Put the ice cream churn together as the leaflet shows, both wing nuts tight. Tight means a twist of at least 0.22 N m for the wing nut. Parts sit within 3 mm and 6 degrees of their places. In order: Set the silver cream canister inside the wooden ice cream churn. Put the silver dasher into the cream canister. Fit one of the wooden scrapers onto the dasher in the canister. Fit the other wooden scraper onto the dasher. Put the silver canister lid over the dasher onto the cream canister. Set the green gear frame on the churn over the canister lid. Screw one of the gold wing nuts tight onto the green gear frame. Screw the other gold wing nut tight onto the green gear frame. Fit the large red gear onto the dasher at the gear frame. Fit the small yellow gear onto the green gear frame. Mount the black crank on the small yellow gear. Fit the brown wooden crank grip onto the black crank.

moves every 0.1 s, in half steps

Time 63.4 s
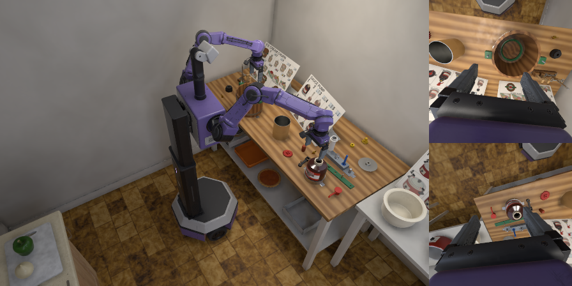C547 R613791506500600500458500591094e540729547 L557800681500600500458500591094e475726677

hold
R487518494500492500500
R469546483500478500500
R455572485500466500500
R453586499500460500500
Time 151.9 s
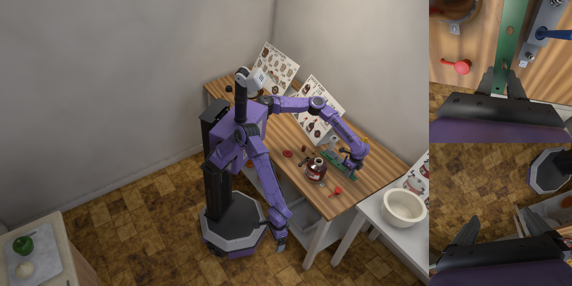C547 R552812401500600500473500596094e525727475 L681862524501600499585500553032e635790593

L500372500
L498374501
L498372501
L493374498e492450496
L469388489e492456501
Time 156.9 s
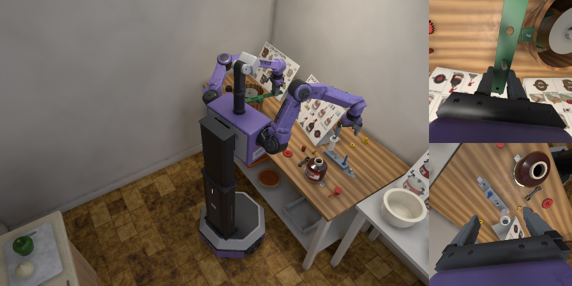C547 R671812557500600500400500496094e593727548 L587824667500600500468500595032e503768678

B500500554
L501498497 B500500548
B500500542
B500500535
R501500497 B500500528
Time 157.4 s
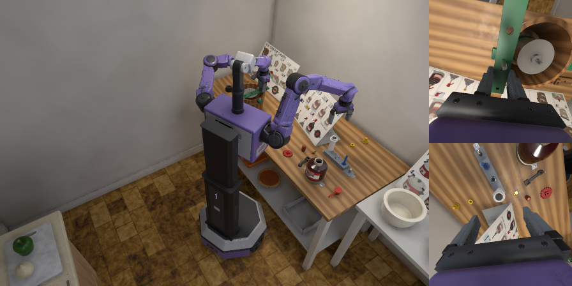C547 R668813583500600500402500479094e593727561 L567824678500600500453500588032e483768675

B500500521
L501498497 B500500514
R501500496
L501498497499500503500
hold
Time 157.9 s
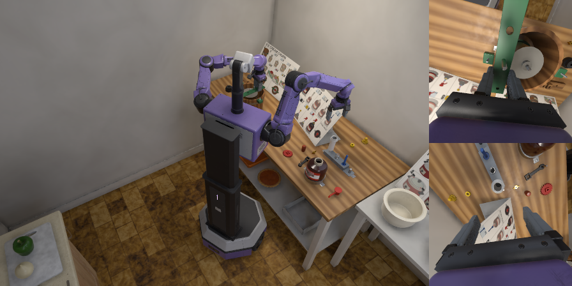C547 R667813590500600500403500475094e593727564 L562824680500600500449500586032e478768673

hold
hold
hold
L498498501498514501500
L497500499498530501500
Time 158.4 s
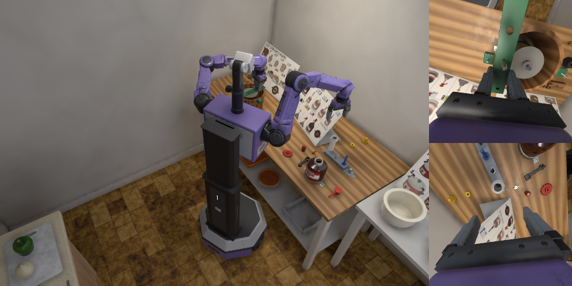C547 R667813589500600500403500475094e593727564 L562824680500600500450500587032e478768673

L497500499499542503500
L497500499501544502500
L498500501501544502500e499518504
L497500499500544500500
L497502499498544501500
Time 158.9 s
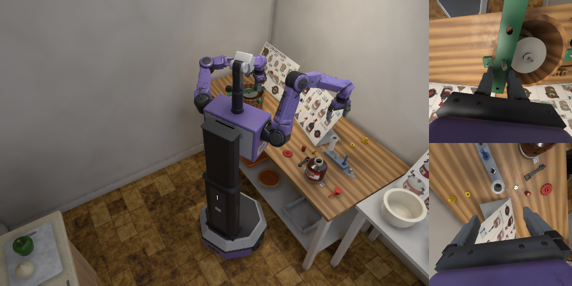C547 R667813589500600500403500475094e593727564 L562825680500600500480500598032e478771674

L497500499498544501500
L497500499499546503500
L497500499501546502500
L498500501501544502500
L498502501501544502500e499518504
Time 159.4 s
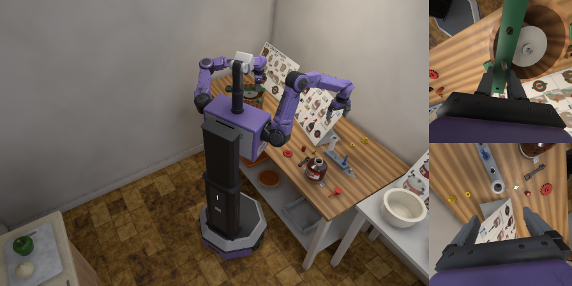C547 R667813589500600500403500475094e593727564 L561825680500600500513500599032e478773675

L498502501501544502500
L499502498501544502500
L499502498500544500500
L499500498500544500500
L497502499501546502500
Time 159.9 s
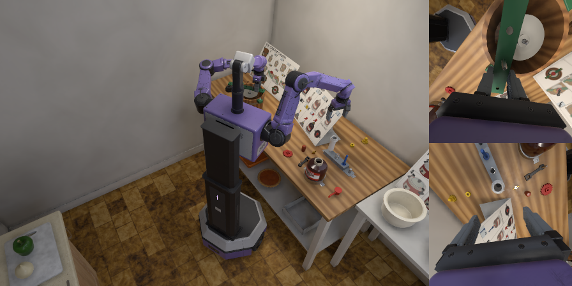C547 R667813589500600500403500475094e593727564 L561826680500600500545500589032e478777676

L498502501501546502500e499520503
L498504501501544502500
L500504500501544502500
L499506498501544502500
L499510498501544502500
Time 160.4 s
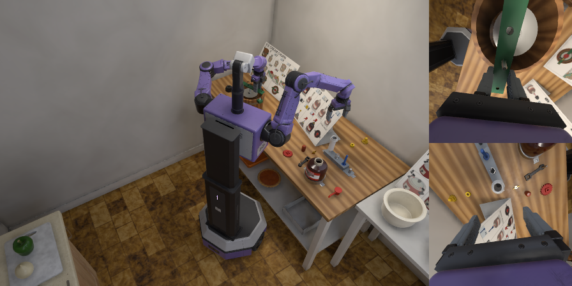C547 R667813589500600500403500475094e593727564 L561827680499600500572501570032e478780676

L497518499500544500500
L498524501500540500500
L498520501502528499500
L500510500503514501500
L499502498
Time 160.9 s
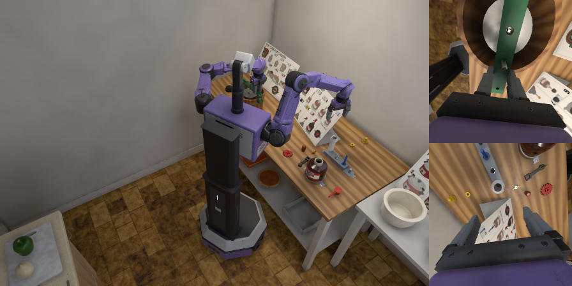C547 R667813589500600500403500475094e593727564 L561831680500600499587500549032e478784677

hold
hold
hold
L500498500502502499500
hold
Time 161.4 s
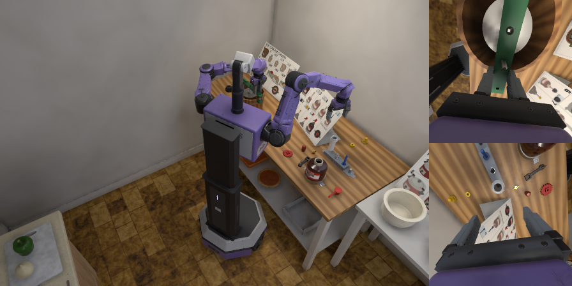C547 R667813589500600500403500475094e593727564 L561831680500600500587500549032e478784677

L500498500
hold
hold
L498510501e498512501
L498522501e496520501
L498532501
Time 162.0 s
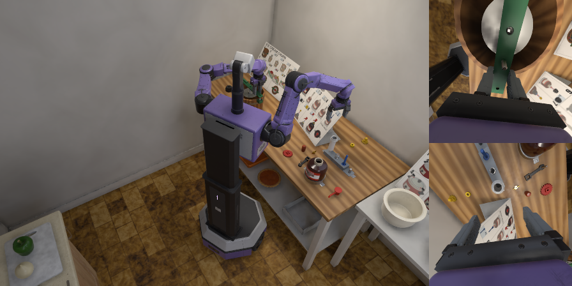C547 R667813589500600500403500475094e593727564 L561833680500600500588500548032e477786677

L500530500
L500520500
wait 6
L498500501
hold
hold
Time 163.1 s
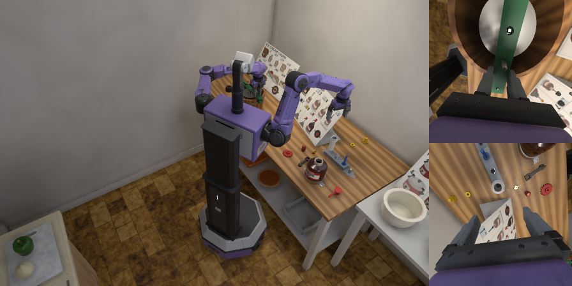C547 R667813589500600500403500475094e593727564 L561837680500600500588500548032e477788677

L498504501
L498510501
L498512501
L498512501
L498508501
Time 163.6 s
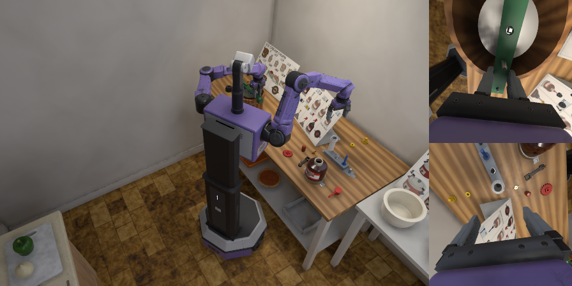C547 R667813589500600500403500475094e593727564 L561839680500600500588500548032e477789677

hold
hold
hold
L499502503
L499506503
hold
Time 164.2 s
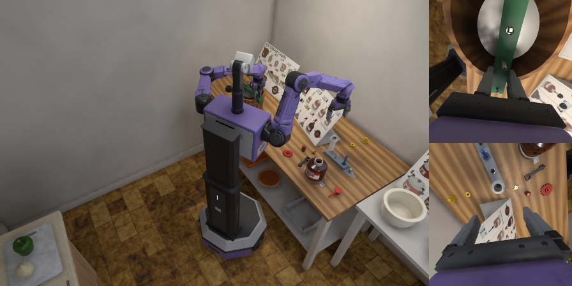C547 R667813589500600500403500475094e593727564 L561840680500600500588500548032e477789677

hold
hold
L498502501500498500516
hold
hold
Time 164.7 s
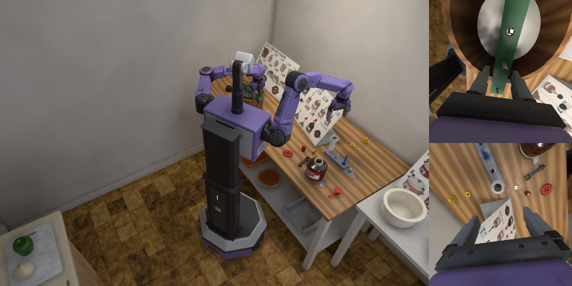C547 R667813589500600500403500475094e593727564 L561841680500600500587500549048e477790677

L500500500
L502492499
L502464499
L501432502e504468499
L493400511e501452497
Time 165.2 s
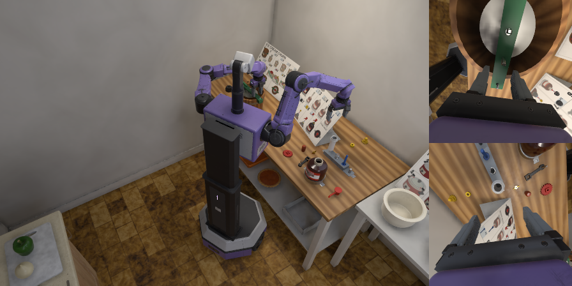C547 R667813589500600500403500475094e593727564 L561834680500600500587500549048e477787677

L484386522500502500487e492450496
L458406546
L432442567
L408480584
L395502590e419518497
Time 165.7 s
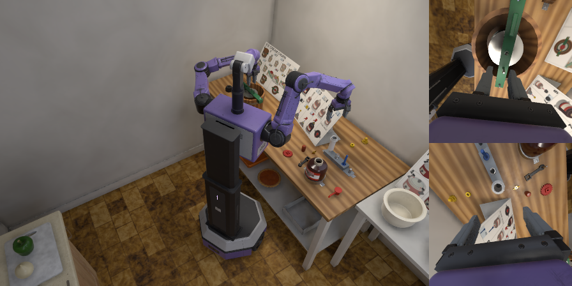C547 R667813589500600500403500475094e593727564 L549820692500600500588500548035e470780676

L391514589
L393518589
L393520589501502502500
L394522588e439520487
L396532587e448528488
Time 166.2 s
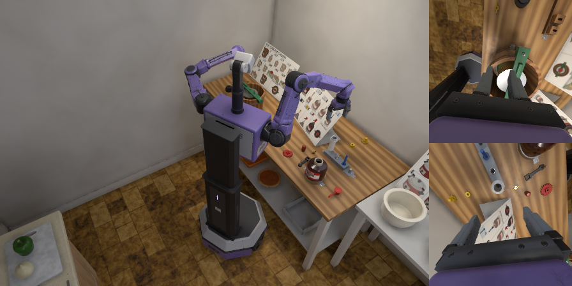C547 R667813589500600500403500475094e593727564 L527824710500600500588500548035e454784674

L402546585
L411566582
L420584575
L434600566
L446610558
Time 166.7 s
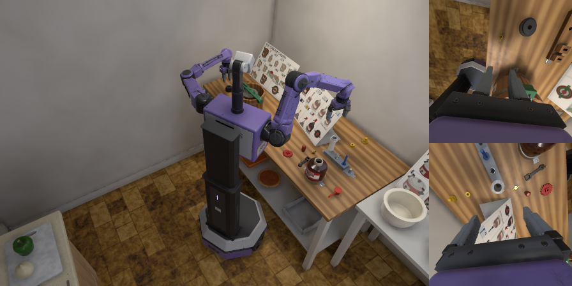C547 R667813589500600500403500475094e593727564 L509839726500600499588501548035e446791672

L456620553502502499500e499542498
L463626548e506542500
L468630544502502499500e516544503
L472624541e520542502
L480588528
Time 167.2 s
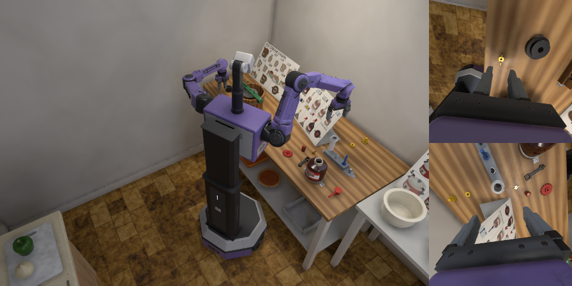C547 R667813589500600500403500475094e593727564 L501865736500600499588501547035e448799672

L490546514
hold
hold
L502500499
hold
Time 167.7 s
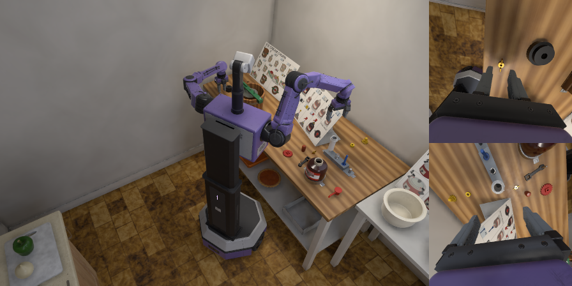C547 R667813589500600500403500475094e593727564 L500868737500600500588500547035e449801672

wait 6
L502500499
hold
hold
L502540499500496500500
L504576499500492500500
